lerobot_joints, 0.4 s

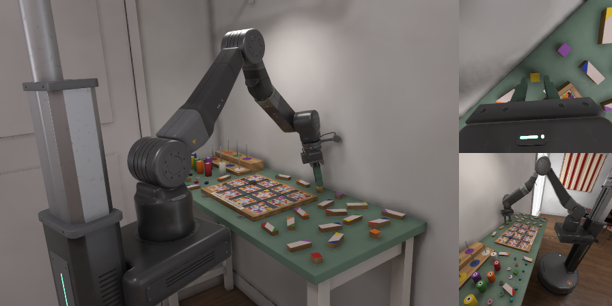R joints 0 59 71 -11 45 60, 681 -99 45, 10 -14 -99, -80 -61 0, 34. Torso joints 475. Base. Camera -456 -707 478, 72 66 -24, 66 -75 -6
{"j1.pos": 0.5, "j2.pos": 58.6, "j3.pos": 70.5, "j4.pos": -11.0, "j5.pos": 45.2, "j6.pos": 59.6, "grip.pos": 31, "t1.pos": 475.0, "forward.pos": 0.0, "left.pos": 0.0, "turn_left.pos": 0.0}

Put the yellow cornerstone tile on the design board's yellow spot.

{"j1.pos": 0.6, "j2.pos": 60.6, "j3.pos": 70.6, "j4.pos": -11.4, "j5.pos": 43.2, "j6.pos": 60.1, "grip.pos": 31, "t1.pos": 475.1, "forward.pos": 0.2, "left.pos": 0.1, "turn_left.pos": 0.0}
